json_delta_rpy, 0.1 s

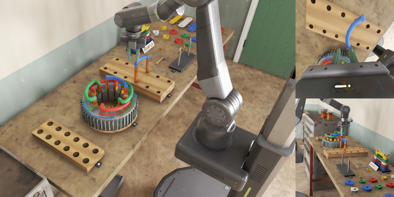R 534 -92 183, 0 0 -100, -89 -45 0, 27. Base. Camera -65 776 891, 37 -64 -67, -84 -54 5

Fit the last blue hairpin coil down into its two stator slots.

{"arm": {"position": {"x": 0.9, "y": -14.2, "z": -2.0}, "rotation": {"roll": 0.2, "pitch": -0.1, "yaw": -6.0}}}
